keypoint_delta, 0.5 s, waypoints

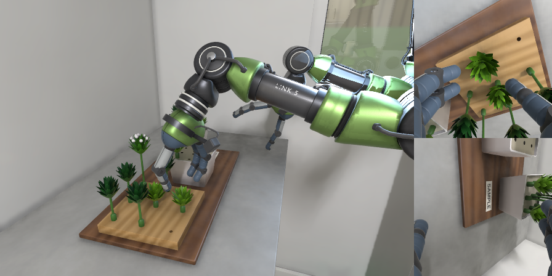R 145 271 750, -69 72 11, -71 -70 11, 126, tips 0 -75 146, 12 74 147, -12 74 147. L -56 278 468, -10 99 11, -75 0 -66, 52, tips 0 35 146, 12 -34 147, -12 -34 147. Base. Camera 1216, 0 37 93, 100 0 0

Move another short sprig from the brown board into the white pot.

R500500500500501500499501500i500500500m500500500 L500538500496501497503501503t500501500i500499500m500499500 B500500500
